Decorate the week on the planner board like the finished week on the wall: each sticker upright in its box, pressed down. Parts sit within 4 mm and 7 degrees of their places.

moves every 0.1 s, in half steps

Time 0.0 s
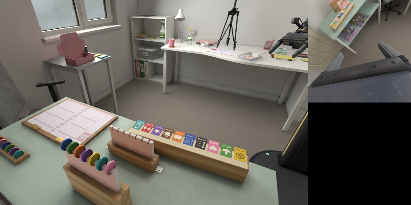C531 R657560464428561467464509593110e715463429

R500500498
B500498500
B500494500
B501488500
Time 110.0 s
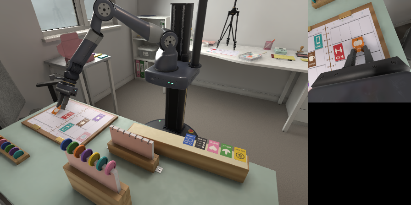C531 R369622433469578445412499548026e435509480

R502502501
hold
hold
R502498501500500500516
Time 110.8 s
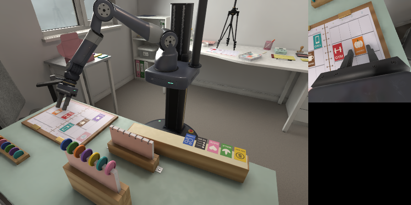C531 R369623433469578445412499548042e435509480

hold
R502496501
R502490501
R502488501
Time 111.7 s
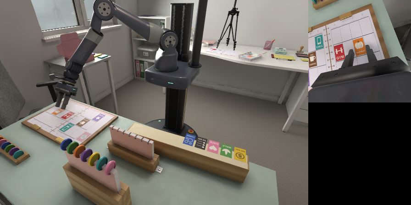C531 R369621433470578445412499548033e436508480

R497498495499500502462
R497504497
R498514499
R500520500
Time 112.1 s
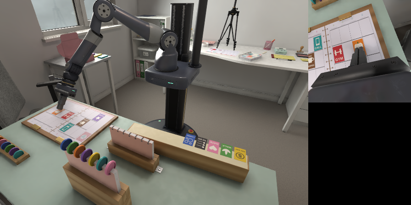C531 R368623432469577444412499548000e435510480

R502514501
R502508501
R501500498
R498492496501500498500
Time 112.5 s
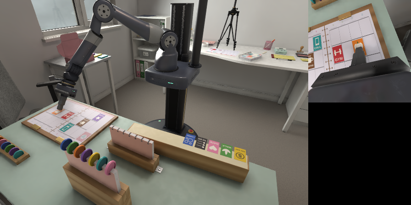C531 R368623432469577444412499548000e435510479

R493490486
R490494478
R493506483
R497516492
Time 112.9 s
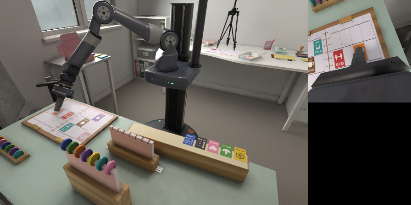C531 R366623428469577444412499548000e435512478

hold
hold
R501498498
R500490494
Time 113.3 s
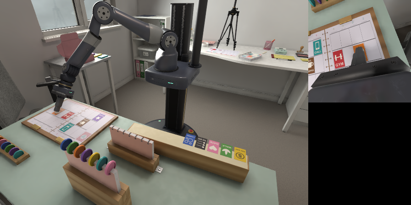C531 R366623428469577444412499548000e435512477

R493488483
R490494478
R492508485
R497516495
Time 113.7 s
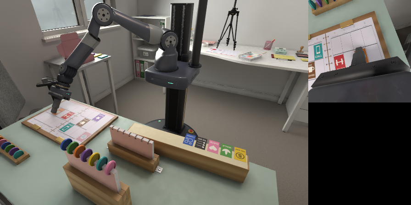C531 R364623424470577444412499547000e435514476

R498510499
hold
hold
R501494498
R503482497
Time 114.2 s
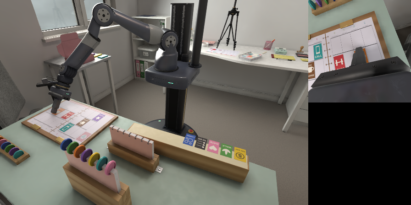C531 R364623424470577444412499547000e435514475

R519472487500498497500
R542472476501496496540
R565466462503496497540
R579460452504496495540
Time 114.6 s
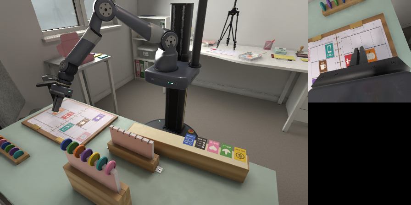C531 R372617419472578444411501546009e439507472

R582456449503494497533
R582456449503494500500
R584456446503494500500
R583458448502494501500
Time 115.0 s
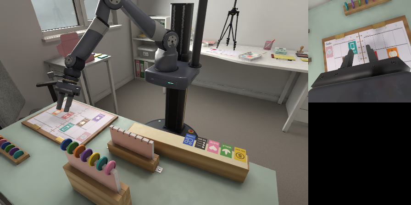C531 R390607407476580445409501542042e451495466

R582458449502494504500
R583456448500494506500
R583460450499494504500
R585460452499496504500
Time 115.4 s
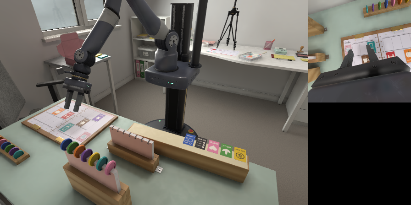C531 R408598395475579445408497538042e464486462

R586460453498498506500
R588462454496498507500
R589466456495498506500
R589468458495500503500
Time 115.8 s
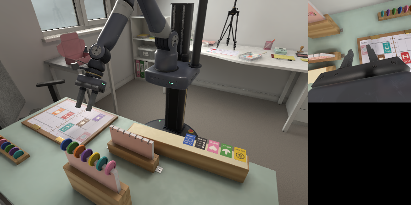C531 R427590385472577442407494537042e477479459

R592470461495502503500
R594476465493504505500
R600480468495504503500
R599486472493506502500
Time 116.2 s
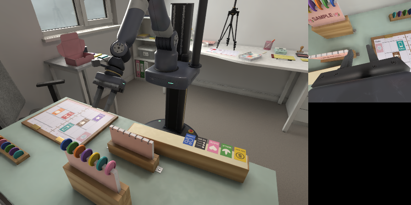C531 R448585376468574440409493540042e490475457

R600492476494508500500
R601498479494508500500
R601506485496506499500
R601514487494506498500
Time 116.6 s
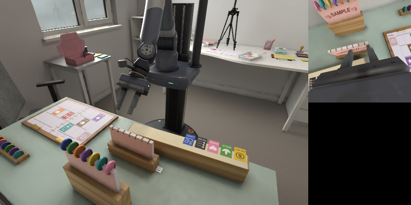C531 R471585371464571439411494545042e503474454

R600520489494506498500
R601524490497504497500
R600528492497502497500
R600532492496500499500
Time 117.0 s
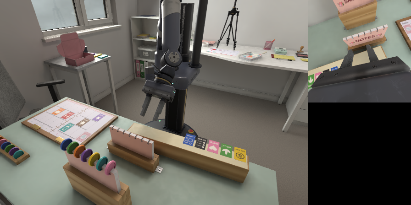C531 R494590369463570438413497549042e515477448

R599532493496498499500
R600534495496496499500
R597536495496492499500
R593536496496490499500
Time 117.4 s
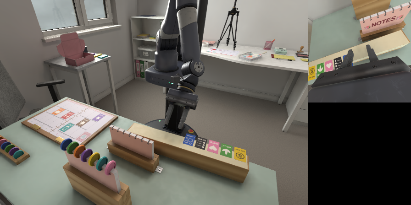C531 R516598367465568435411499546042e528483443

R576528498497490500500
R557520499498492499500
R534512501498494499500
R519506503
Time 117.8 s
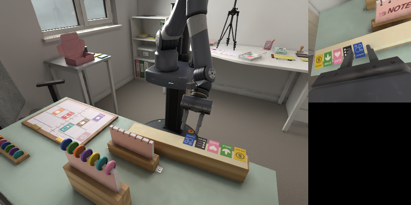C531 R529603366469567432409500541042e536488440

R510502501
R504500501
hold
hold
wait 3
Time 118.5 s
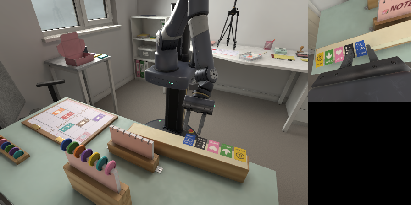C531 R531604366470567432409500541042e537488440

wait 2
R497500503
hold
R496498502
hold
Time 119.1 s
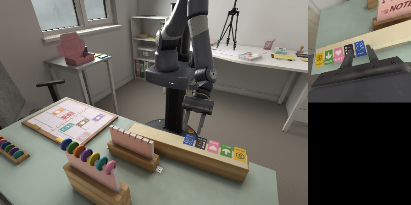C531 R530604366470567432409500541042e536488440

hold
R500508503500498500500
R500518503
R499522502
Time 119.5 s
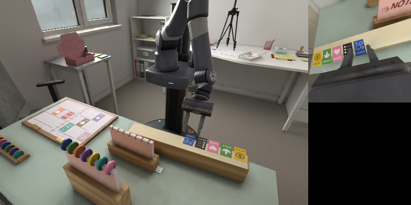C531 R530606367470567432408500540042e537489439

R497518500
R499510502
R499504502
hold
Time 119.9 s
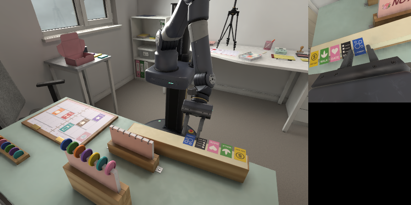C531 R530609366470567432408500540042e537492437

R499498502
hold
hold
R500502503
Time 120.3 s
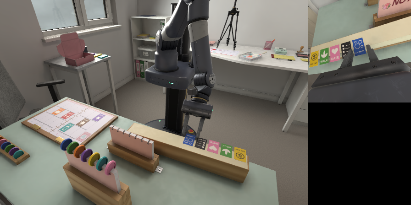C531 R530609366470567432408500540042e537492437

R502506501
R502508501
R499506502
hold
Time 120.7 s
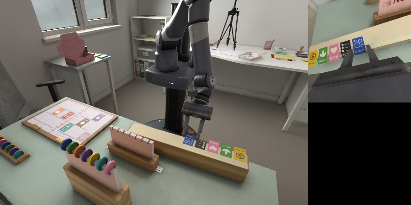C531 R530611366470567432408500540042e538493436

R499500502
R499500502498500499484
hold
R499498502
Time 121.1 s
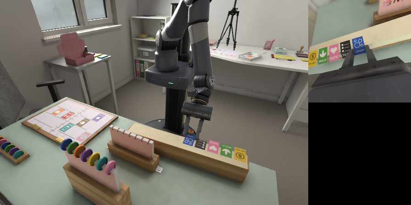C531 R530611366470567431408500540033e538493436

hold
hold
hold
hold
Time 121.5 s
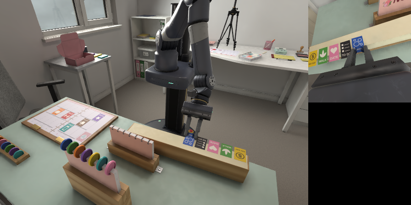C531 R530611366470567432408500540026e538493436

hold
hold
hold
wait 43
R499498502499500502500
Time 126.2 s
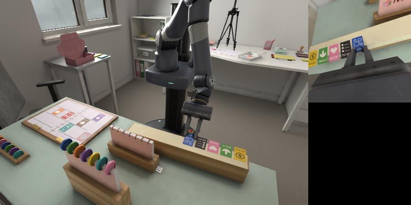C531 R530611366470567432408500540026e538493436

R499496502
R500494503
R500488503501500498500
R499478502
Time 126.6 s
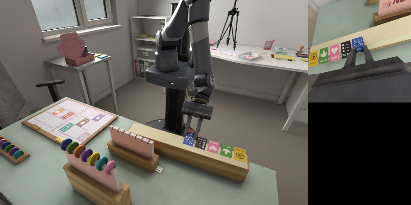C531 R530609367470566432408500540026e538492437

R499468502
R499462502
R499460502
R497470503
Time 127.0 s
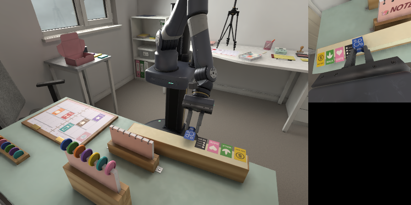C531 R530603366470567432408500540026e536487441

R499480502
R499490502
hold
R499498502
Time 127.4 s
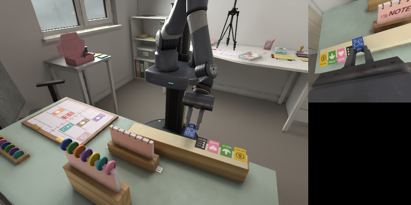C531 R530599367470567432408500540026e535485443

hold
R495498503
R477496512506500502500
R453494523511502502500
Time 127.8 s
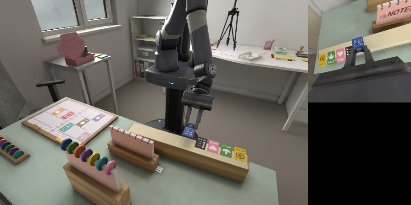C531 R528599367470568433408499540026e534484443

R427490532516504503500
R409488537519504503500
R402490536519502503500
R399492537517500502500
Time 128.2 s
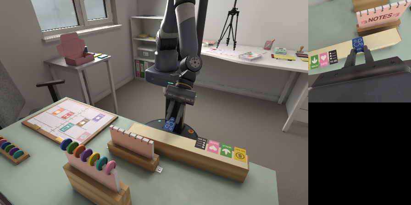C531 R510597375467575443409492541026e523478447

R402496536514500499500
R402498536513500498500
R401500541511500496500
R404502541508500497500
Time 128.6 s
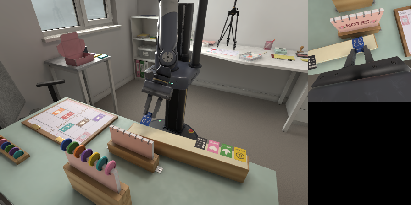C531 R488597383469581450409489540026e510475451

R406506540508500497500
R408508542507500495500
R407512546505498494500
R411516547502498494500
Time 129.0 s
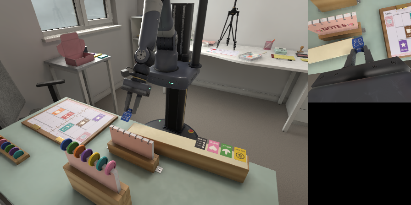C531 R468599392473585454408491538026e497474455

R425516543502500494500
R439514537501500496500
R442514537500500494500
R432520544497500495500
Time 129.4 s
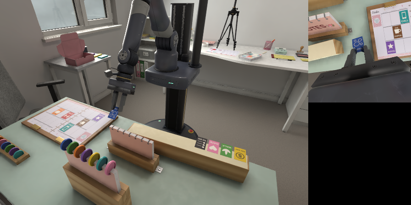C531 R453603400477586455408495538026e485476458

R424524551494502495500
R417528555493504496500
R419528554491502498500
R420530555490504499500
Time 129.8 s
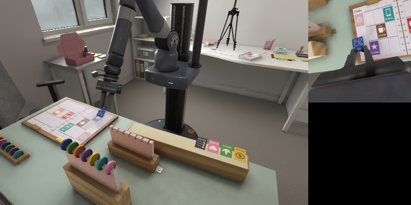C531 R435609412479584451408500539026e470481462

R420530555489506501500
R420532552489508504500
R421532551490508505500
R436528543492508506500
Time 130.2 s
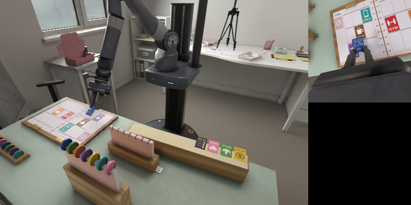C531 R417616423475580445410502544026e455489469

R453520533495508506500
R473510522498504506500
R484506512499502504500
R493502505
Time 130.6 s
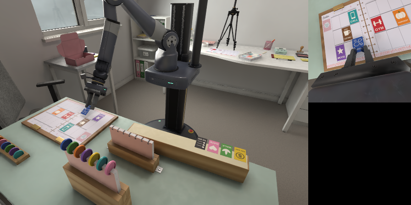C531 R410619429470577444412500547026e449493472

R497500503
hold
hold
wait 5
R503500500
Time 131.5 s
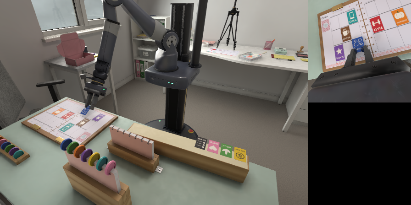C531 R410620429470577444412500547026e449493472

hold
hold
hold
R503508500500502500500
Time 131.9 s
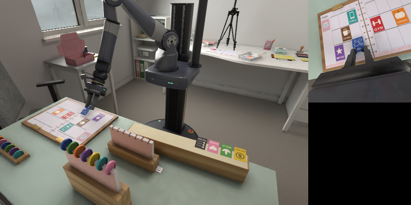C531 R410620429470577444412499547026e449493472

R504516501
R503514500
R502508501
R502502501
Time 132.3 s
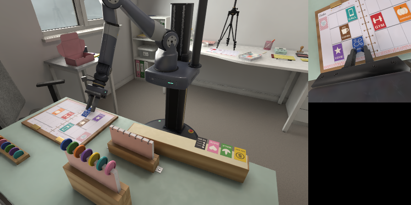C531 R410623429469577444412500548026e448496471

hold
hold
hold
R500500500500500500516
hold
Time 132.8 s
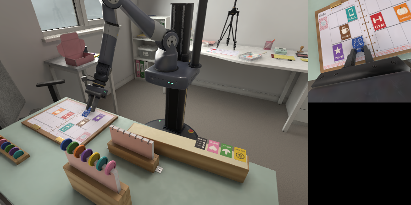C531 R410623429469577444412500548029e448496471

R502498501
R502498501
R502496501
R502490501
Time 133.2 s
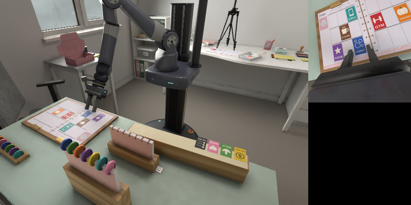C531 R410623429469577444412500548042e448496471

R502488501
hold
hold
hold
R498496499500500500460
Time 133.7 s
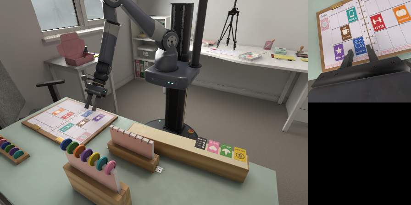C531 R410621429469577444412500548042e449494471

R497494497500500500460
R497496497500500500461
R497502497
R498514499
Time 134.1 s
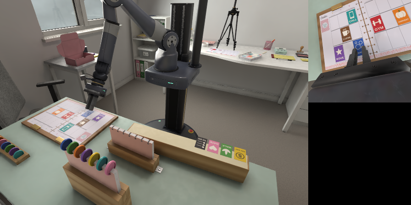C531 R409621428469577444412500548012e449494471

R500520500
R502514501
hold
R500496500
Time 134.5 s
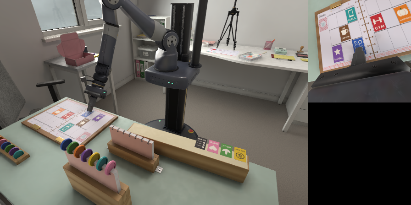C531 R409623428469577444412500548000e447496470

R498488496
R492486485
R489494480
R493510483
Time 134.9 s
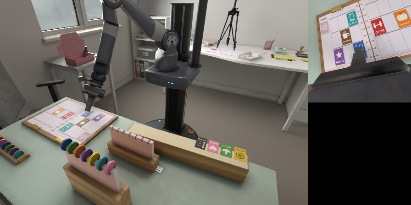C531 R408621425469577444412500548000e449496470

R497518492
R498512499
R500506500
R498496499
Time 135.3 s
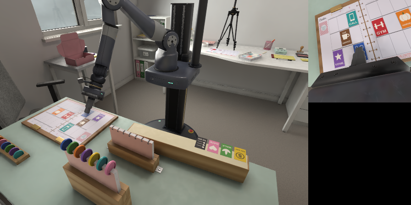C531 R407623424469577444412500548000e448497468

R497488495
R492486485
R489494480
R490508484
